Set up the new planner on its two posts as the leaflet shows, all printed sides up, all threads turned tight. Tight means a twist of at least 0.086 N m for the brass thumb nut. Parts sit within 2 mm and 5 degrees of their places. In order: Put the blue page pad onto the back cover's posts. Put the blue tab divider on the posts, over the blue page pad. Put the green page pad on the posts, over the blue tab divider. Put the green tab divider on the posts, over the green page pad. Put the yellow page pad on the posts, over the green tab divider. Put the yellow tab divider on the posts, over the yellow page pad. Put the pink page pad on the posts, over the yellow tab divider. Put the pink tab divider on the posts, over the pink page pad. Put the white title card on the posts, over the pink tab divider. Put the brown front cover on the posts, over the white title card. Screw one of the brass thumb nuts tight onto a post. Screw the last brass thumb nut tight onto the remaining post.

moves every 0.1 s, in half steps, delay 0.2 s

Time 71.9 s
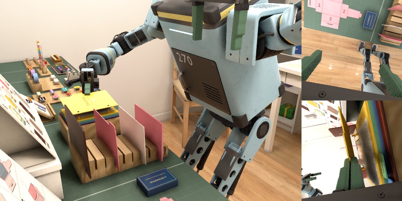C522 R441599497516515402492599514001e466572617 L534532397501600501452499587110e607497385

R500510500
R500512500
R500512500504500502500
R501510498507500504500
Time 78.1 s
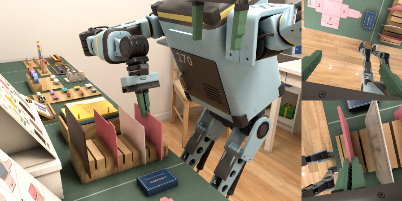C522 R496595452516594471413500452004e443553531 L534532397501600501452499587110e607497385

R498382504
R497378510
R488384526499502497500
R477400542498504495500
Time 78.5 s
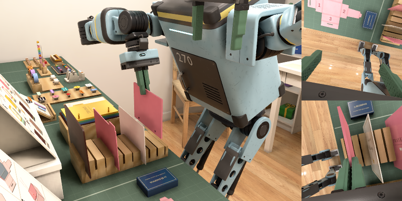C522 R496574453516594470412500452004e443540529 L534532397501600501452499587110e607497385

R466434559496512486500
R458466568493520476500
R448486570490528465500
R439492565489534458500e484552633
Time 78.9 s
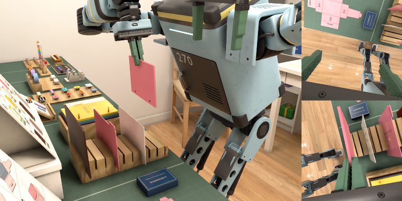C522 R488558466525590464408510462004e438537543 L534532397501600501452499587110e607497385

R433496559488538455500e497552638
R429496555488538455500
R423496553487538454500
R419496551487540454500
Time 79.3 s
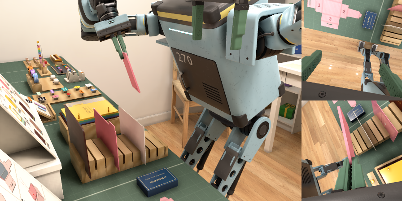C522 R473557479540575447409539486004e437548572 L534532397501600501452499587110e607496385

R417504551487540454500
R419518551488538455500
R419540551487538454500
R424558547487538454500
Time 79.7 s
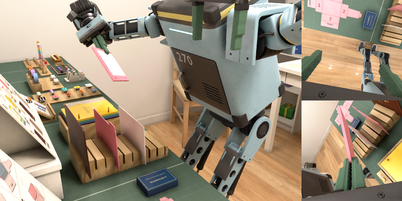C522 R455559490544554428426568505004e446557597 L534532397501600501452499587110e607496385

R437572536487540454500
R453580524487540454500
R469584510488538455500e541524541
R481586501488538455500e536528529
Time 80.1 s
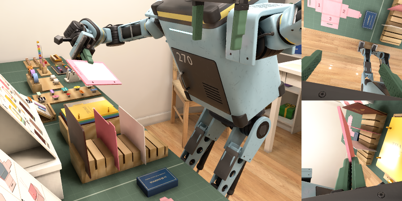C522 R444573497537534413453587514004e458563613 L534532397501600501452499587110e607496385

R490584497489534458500
R495578497490530465500
R496564498493522476500
R498550499496512486500
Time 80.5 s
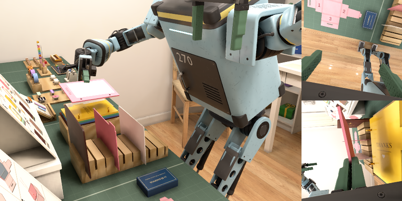C522 R441593497519516403488598514004e465570617 L534532397501600501452499587110e607497385

R498530499498504495500
R500514500
hold
hold
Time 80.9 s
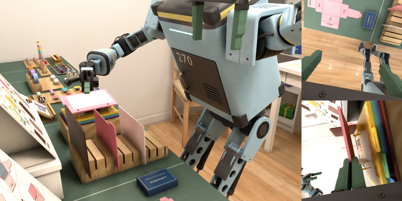C522 R440598497516515402492599514004e467575617 L534532397501600501452499587110e607497385

hold
R501500498
R503502499498502499500
R502504501
R500504500
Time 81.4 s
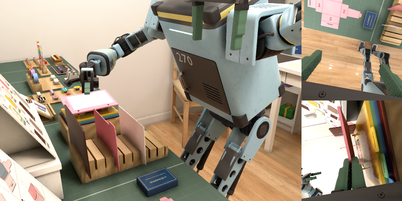C522 R441599497516514402493599513004e468575617 L534532397501600501452499587110e607497385

R500506500
R500508500
R500510500
R500512500
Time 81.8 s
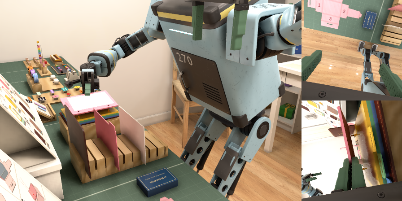C522 R441600497516514402493599513004e468576617 L534532397501600501452499587110e607497385

R500512500504500502500
R501508498507500504500
R501504498507500504500
R500504500505500503500
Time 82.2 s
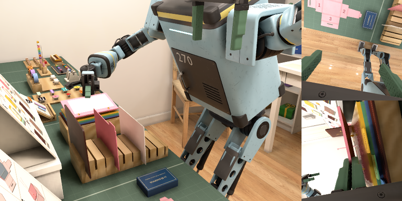C522 R441602497515517403491598516004e468576617 L534532397501600501452499587110e607497385

hold
hold
R500500500500500500510
R500500500500500500509
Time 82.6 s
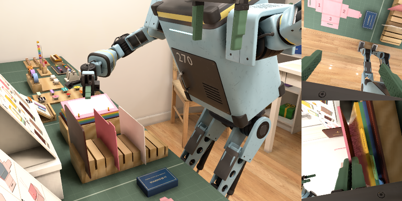C522 R441603497515519403490598518004e467575617 L534532397501600501452499587110e607497385

hold
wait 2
R496498507
R490496518
R482496529
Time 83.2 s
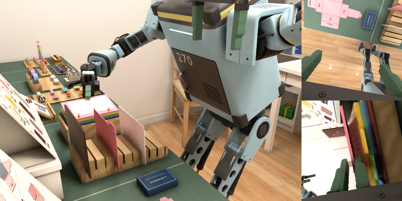C522 R441603497515519403490598518013e467575617 L534532397501600501452499587110e607497385

R480494537500500500504
R484490530
R490486518499498502500
R496470507502494505500
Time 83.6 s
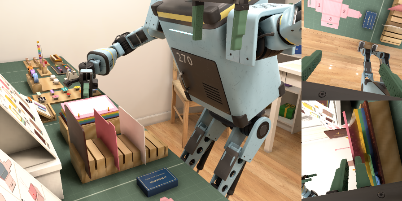C522 R437602503515520403490598518017e469572620 L534532397501600501452499587110e607497385

R501452503503490511500
R506434501506480522500
R508424498509472533500
R511420488511466538500
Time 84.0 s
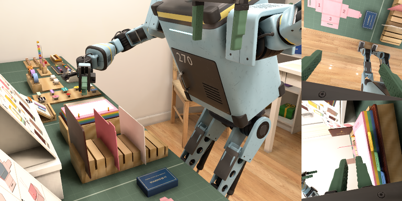C522 R437592505521523405480596519017e466566621 L534532397501600501452499587110e607497385

R519426474512462541500
R528440449513460543500
R533454427513460543500
R537476411513460543500
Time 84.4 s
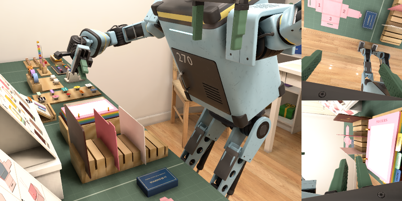C522 R441576499536540416447583517017e457563612 L534532397501600501452500587110e607497385

R540494406513462543500
R542504402513462543500
R540506403513460543500
R540506403512460545500e464468366
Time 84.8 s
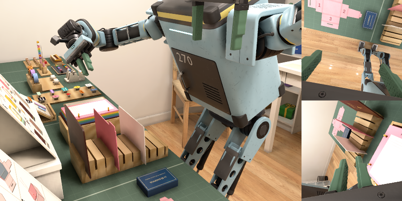C522 R448573482543558430423564506017e444564587 L534532397501600501452500587110e607496385

R538506402512462545500
R537506404513462543500
R537508404513462543500
R534508405511462542500
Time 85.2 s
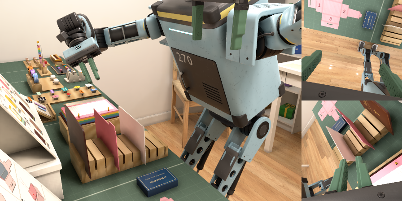C522 R456575461538577449408536485017e438556557 L534532397501600501452500587110e607496385

R531512410511464542500
R527522426510468535500
R519530444508476527500
R509534466504486518500
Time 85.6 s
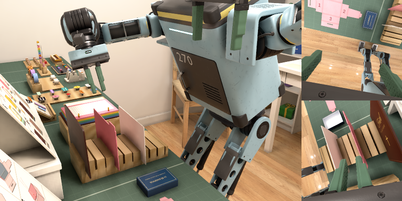C522 R464578439522592467409507458017e443547531 L534532397501600501452500587110e607496385

R504530484500492509500
R502522496
R500512500500500500500
hold
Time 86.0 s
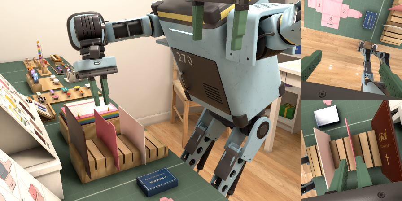C522 R465584434517594471413500451017e445548525 L534532397501600501452499587110e607496385

hold
hold
R500508500
R500520500
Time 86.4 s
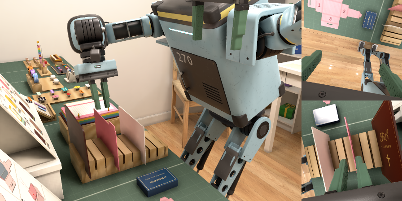C522 R465585434517594471413500452017e445548525 L534532397501600501452499587110e607496385

R500540500
R498552499
R500546500
R500528500500500500483
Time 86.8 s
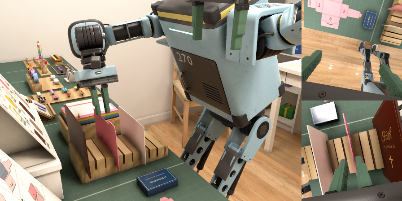C522 R465594434517594471413501452017e446552526 L534532397501600501452499587110e607496385

R500512500
hold
hold
hold
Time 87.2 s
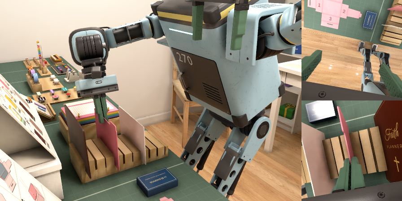C522 R465596434517594471413500451001e446554526 L534532397501600501452499587110e607496385

R499490502
R499472502
R502436501
R503402499
R501382503
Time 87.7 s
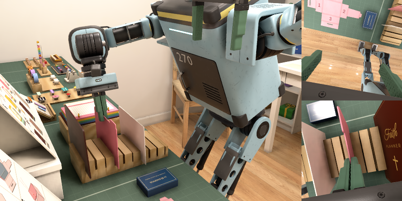C522 R465592435517594471413501452001e445551526 L534532397501600501452499587110e607496385

R497378510
R486384526499502497500
R477400542498504495500
R469434561496512486500
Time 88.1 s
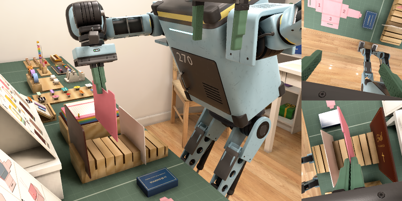C522 R464564437517594470412501452001e445537526 L534532397501600501452499587110e607496385

R465466572493520476500
R466488579490528465500
R469492581489534458500
R473494583488538455500
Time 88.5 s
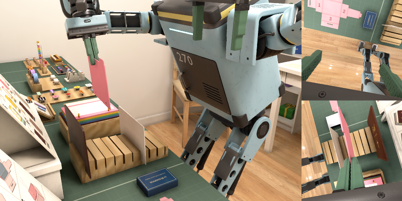C522 R458554449525590464408511462001e439539542 L534532397501600501452499587110e607497385

R475494582488540455500
R477496583487540454500
R476498585487538454500
R474508584487538454500
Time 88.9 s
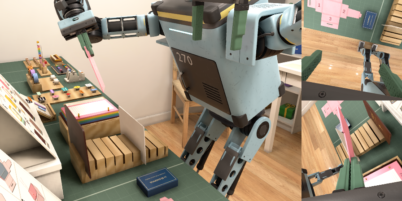C522 R452553470541572444410543489001e437550567 L534532397501600501452499587110e607497385

R473520583488538452500
R472542580488538452500e555538633
R473562574487538454500
R479578559488538455500
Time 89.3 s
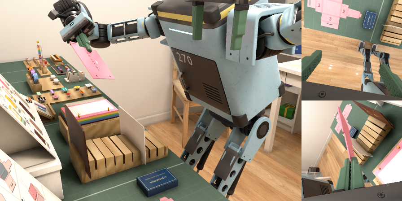C522 R446558488544550425430571507001e446560595 L534532397501600501452499587110e607497385

R481588542488538455500
R487594520487538454500
R490596506487538454500
R491592500488536459500
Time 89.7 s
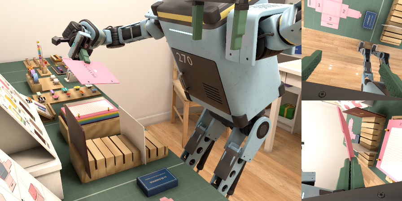C522 R442573497535532412457589515001e460566614 L534532397501600501452499587110e607497385

R492586498490530465500
R496570498493522476500
R498554499496512486500
R499532497498506495500
